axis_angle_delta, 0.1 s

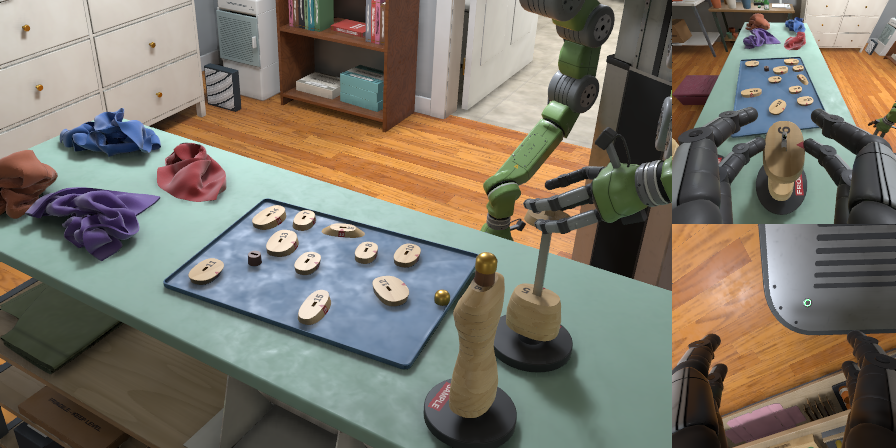R 179 -181 437, 0 0 -100, 0 100 0, 126, tips 18 -74 147, 18 74 147, -18 74 147, -18 -74 147. L 612 374 1050, 33 -80 -50, -92 -39 0, 54, tips 18 35 147, 18 -35 147, -18 -28 146, -18 30 146. Base. Camera 1377 1077 1627, -42 -74 -52, -87 50 -1

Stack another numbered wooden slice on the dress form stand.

right position: 0.0 0.0 0.0; rotation: 0.45 0.89 -0.08 0.1; thumb: 0.0 0.0 0.0; ring: 0.0 0.0 0.0
left position: 0.0 0.0 -3.3; gripper: 5.4; thumb: 0.0 -0.1 0.0; index: 0.0 0.0 0.1; middle: 0.0 1.0 -0.2; ring: 0.0 -0.9 -0.2
base: 0.0 0.0 0.0
